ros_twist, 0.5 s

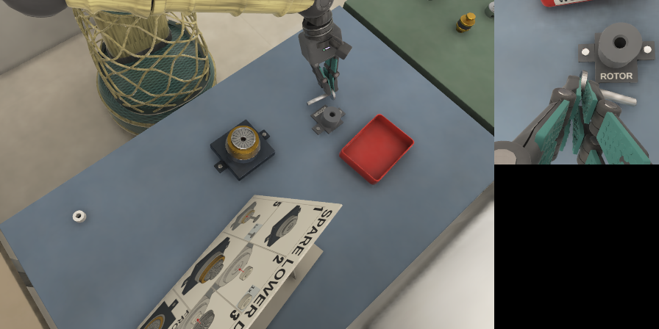R 776 212 49, 39 14 -91, -16 -96 -22, 5. Camera 1093 -262 776, -30 24 -92, 55 84 4

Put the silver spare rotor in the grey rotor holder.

twist: {linear: {x: -0.021, y: 0.015, z: 0.000}, angular: {x: 0.00, y: 0.00, z: 0.00}}
gripper: {position: 0.000}
